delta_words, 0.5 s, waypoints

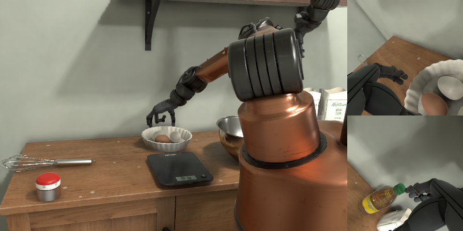R 438 115 1199, 0 100 0, -26 0 96, 81, tips 13 -10 103, 18 89 104, 3 90 105, -11 90 102. L -30 380 1149, -2 96 28, 100 -1 9, 70, tips 13 2 105, 20 -81 105, 5 -81 105, -9 -34 55. Camera 1280, 1 29 96, 100 -3 0

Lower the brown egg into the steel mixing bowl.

R right 0 L down 55 away 14 tipaway 0 close 1i500500500m500500500r500500500
